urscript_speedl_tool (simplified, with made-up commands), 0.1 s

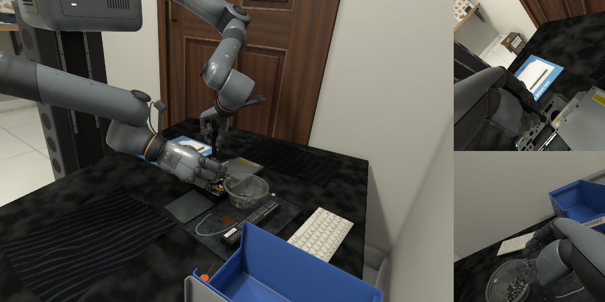R -1 326 570, 72 50 48, 56 -1 -83, 9, tips 17 29 123, 25 64 125, 6 44 75, -13 40 67. L -11 348 779, 0 100 1, 59 1 -80, 8, tips 17 -33 123, 24 -58 124, 6 -58 124, -14 -43 56. Base. Camera 960, 3 44 90, 100 -7 0

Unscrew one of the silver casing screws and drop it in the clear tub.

right: speedl(in_tool([0.000, 0.000, 0.000, 0.00, 0.00, 0.00]), a=5)
right: rq_move(233)
right: set_thumb([0.000, 0.000, 0.000])
right: set_index([0.000, 0.000, 0.000])
right: set_middle([0.000, 0.000, 0.000])
right: set_ring([0.000, 0.000, 0.000])
left: speedl(in_tool([0.000, -0.008, 0.001, -0.08, 0.00, -0.79]), a=5)
left: rq_move(255)
left: set_thumb([0.000, 0.000, 0.000])
left: set_index([0.000, 0.000, 0.000])
left: set_middle([0.000, 0.000, 0.000])
left: set_ring([0.000, 0.000, 0.000])
set_base([0.000, 0.000, 0.00])
